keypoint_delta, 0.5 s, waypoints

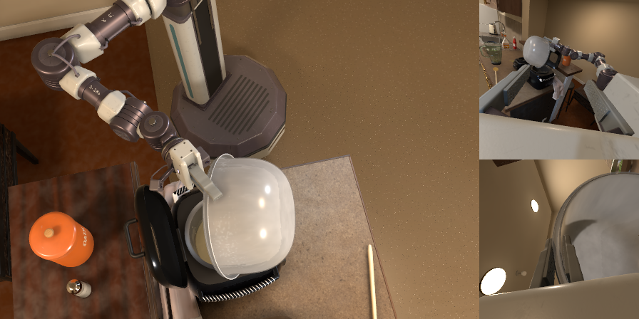R -89 1026 283, 62 -16 -77, 1 98 -20, 15. L 177 980 912, -57 7 -82, -82 -1 57, 104. Camera 2407, -4 94 34, 100 5 0

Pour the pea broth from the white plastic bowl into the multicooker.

R524488497519531510515502515 L500500500500500500500500500
